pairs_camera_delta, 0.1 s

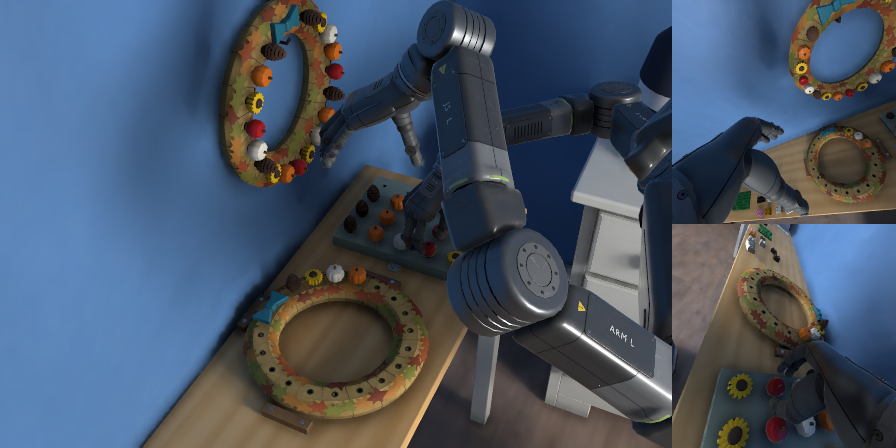R 183 33 1569, 5 75 66, -80 43 -42, 39, tips 15 20 124, 24 73 126, 6 74 125, -10 40 66, -21 39 60. L 53 -96 1098, 5 75 66, 97 12 -21, 96, tips 15 12 123, 21 -106 124, 4 -106 125, -13 -107 122, -28 -104 102. Base. Camera 1139, -5 -75 -66

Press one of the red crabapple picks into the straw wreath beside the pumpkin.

R: position x=+0 y=+9 z=+8 rotation rx=+0.0 ry=+0.0 rz=+0.0 grip=-9 thumb thumb_x=+0 thumb_y=+5 thumb_z=+0 index index_x=+0 index_y=-6 index_z=+0 middle middle_x=+0 middle_y=-5 middle_z=+0 ring ring_x=+0 ring_y=+0 ring_z=+0 little little_x=+0 little_y=+0 little_z=+0 | base forward=+0 left=+0 turn_left=+0.0
